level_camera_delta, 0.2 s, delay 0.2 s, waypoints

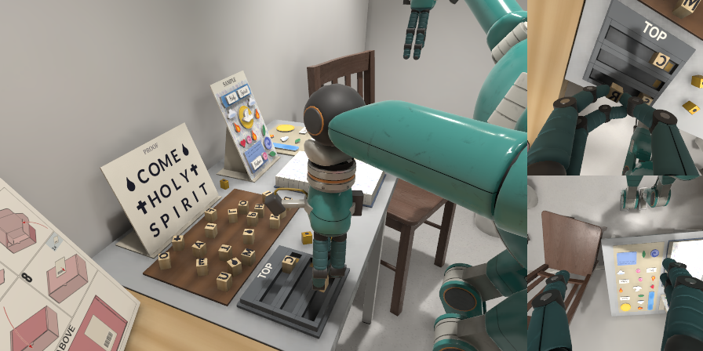R 383 180 995, 0 100 0, -47 0 -88, 126, tips 0 -75 146, 12 74 147, -12 74 147. L 71 381 408, -2 100 -4, 7 4 100, 0, tips 0 14 145, 12 -15 147, -12 9 131. Base. Camera 1223, -2 47 88, 100 4 0

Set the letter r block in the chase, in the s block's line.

R500500499500500500500 L498520502499496502501t500493497i500506498m500501499 B500500500
